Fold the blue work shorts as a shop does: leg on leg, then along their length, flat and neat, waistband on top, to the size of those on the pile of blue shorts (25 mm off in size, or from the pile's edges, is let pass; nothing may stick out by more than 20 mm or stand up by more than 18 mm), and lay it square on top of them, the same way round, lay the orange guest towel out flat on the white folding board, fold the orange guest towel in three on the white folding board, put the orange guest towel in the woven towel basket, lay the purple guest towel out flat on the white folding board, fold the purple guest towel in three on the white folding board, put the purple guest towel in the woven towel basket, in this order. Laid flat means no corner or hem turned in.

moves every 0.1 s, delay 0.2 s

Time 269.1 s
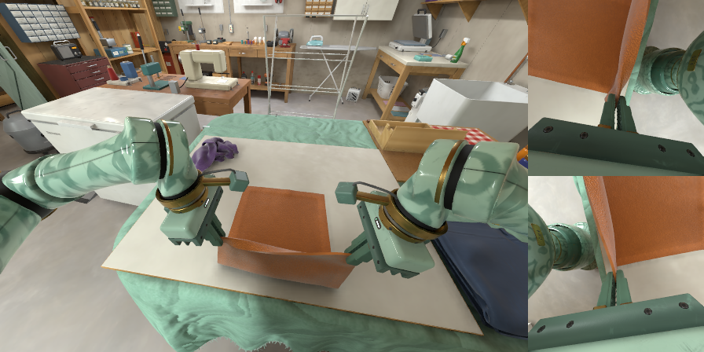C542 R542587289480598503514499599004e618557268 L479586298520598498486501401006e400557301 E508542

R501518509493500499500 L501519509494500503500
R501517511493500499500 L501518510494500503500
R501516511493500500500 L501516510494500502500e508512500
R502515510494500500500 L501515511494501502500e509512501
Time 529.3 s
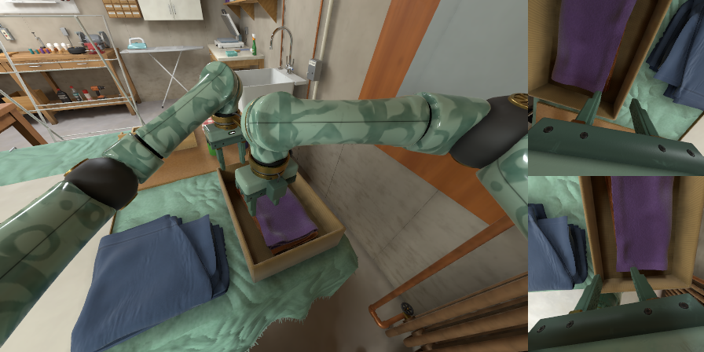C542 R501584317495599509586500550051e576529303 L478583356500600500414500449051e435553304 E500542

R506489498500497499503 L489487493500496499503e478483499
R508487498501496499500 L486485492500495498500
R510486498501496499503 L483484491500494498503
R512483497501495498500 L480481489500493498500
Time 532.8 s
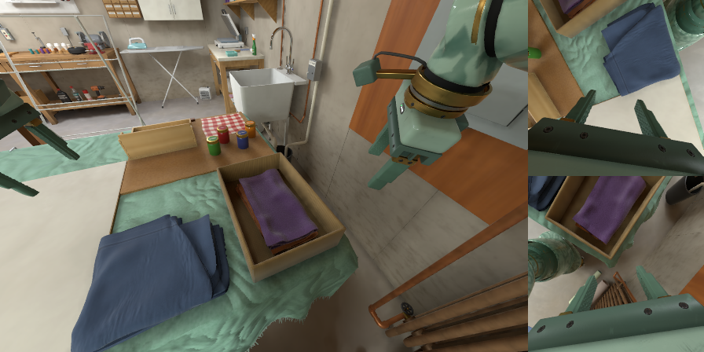C542 R551552314497597523535479591070e617522278 L410552311512598518473521406069e366535250 E500542

done
